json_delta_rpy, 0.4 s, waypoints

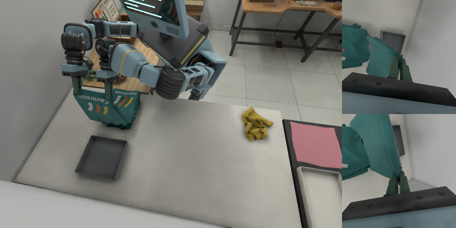R 643 -21 1149, 49 39 -78, 60 51 62, 7. L 546 102 1143, 48 39 -79, 59 52 62, 7. Base. Camera 603 651 1741, -30 -42 -86, -77 63 -3

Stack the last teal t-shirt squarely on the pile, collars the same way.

{"right": {"position": {"x": 10.1, "y": 13.2, "z": -65.6}, "rotation": {"roll": 0.1, "pitch": 0.1, "yaw": -0.4}, "grip": 0.04}, "left": {"position": {"x": 5.4, "y": 12.4, "z": -66.2}, "rotation": {"roll": 0.0, "pitch": 0.7, "yaw": 0.0}, "grip": 0.05}, "base": {"forward": -0.1, "left": 0.2, "turn_left": 0.0}}
